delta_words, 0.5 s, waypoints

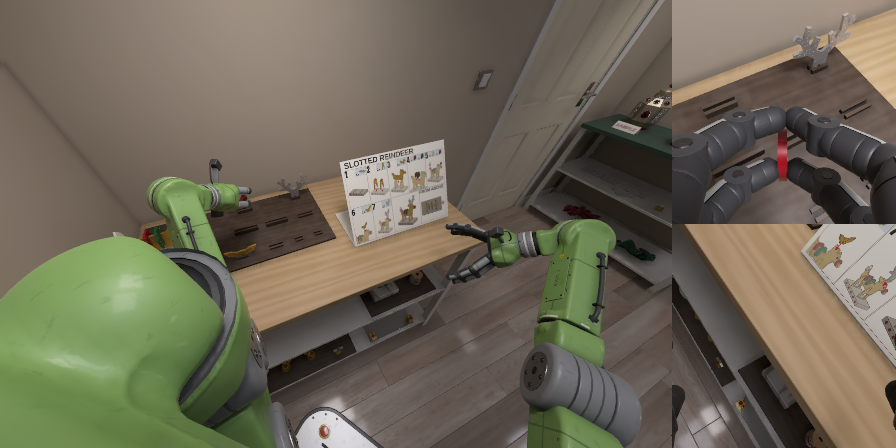R 329 526 409, -70 62 34, 19 -29 94, 126, tips 18 -74 147, 18 74 147, -18 74 147, -18 -74 147. L -282 439 552, 9 60 79, 99 0 -12, 0, tips 19 7 146, 18 -6 146, -18 -10 147, -18 9 147. Base. Head 33 45. Camera 666, 0 71 71, 100 0 0

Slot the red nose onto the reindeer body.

R right 0 tipaway 0 L left 92 up 27 near 24 ccw 25 tipleft 1t500499500i500503499m500505498r500494498 B500500500
